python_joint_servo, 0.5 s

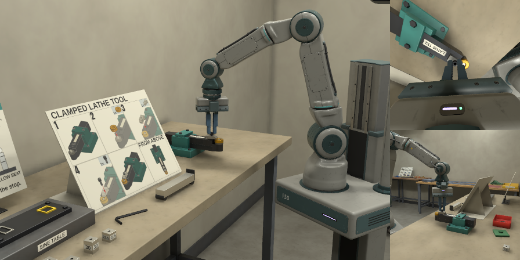R joints 32 8 -21 114 3 58 59, 313 -315 950, 0 0 -100, -92 40 0, 11. Torso joints 402. Base. Camera 1290 1109 1388, -52 -82 -25, -84 54 0
arm.servo_j([0.551, 0.136, -0.371, 1.994, 0.053, 1.020, 1.037])
arm.gripper.move(0.011)
torso.move(0.402)
base.move(0.000, 0.000, 0.000)

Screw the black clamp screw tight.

arm.servo_j([0.447, 0.141, -0.485, 1.996, 0.074, 1.017, 2.159])
arm.gripper.move(0.000)
